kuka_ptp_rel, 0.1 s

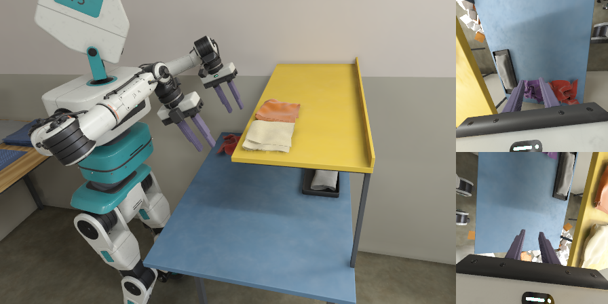R joints 110 30 -83 112 92 -85 -14, 454 -42 338, 37 18 -91, 92 10 39, 36. L joints 101 59 -74 123 88 -106 -22, 432 275 323, 34 12 -93, -93 -9 -35, 40. Torso joints 380. Base. Camera 887 -815 841, -36 77 -52, 92 37 -9

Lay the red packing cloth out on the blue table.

R: PTP_REL {A1 -1.19, A2 1.81, A3 -0.22, A4 0.88, A5 0.25, A6 0.24, A7 -1.37}
L: PTP_REL {A1 -1.16, A2 0.97, A3 -0.84, A4 0.58, A5 -0.37, A6 -0.38, A7 -0.26}
